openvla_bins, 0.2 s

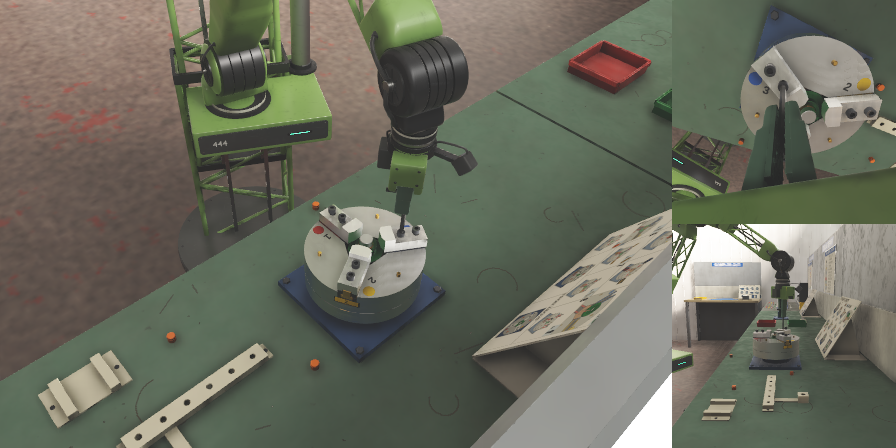R 103 -20 930, -3 69 72, -18 70 -69, 5. Base. Camera 838, 2 -70 -72

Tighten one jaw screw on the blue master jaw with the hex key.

128 128 128 126 170 172 0 128 128 128
